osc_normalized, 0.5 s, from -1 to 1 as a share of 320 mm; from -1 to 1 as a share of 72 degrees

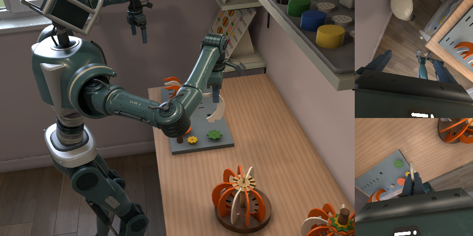R 411 -372 1147, 1 1 -100, -65 -76 -1, 5. L 453 344 1106, 0 0 -100, 0 -100 0, 110. Base. Camera -226 -1318 1902, 37 72 -59, 86 -50 -7

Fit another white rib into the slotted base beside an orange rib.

[-0.042, -0.408, 0.074, 0.001, 0.000, -0.108, 1.00, 0.000, 0.000, 0.000, 0.000, 0.000, 0.000, -1.00, 0.000, 0.000, 0.000]
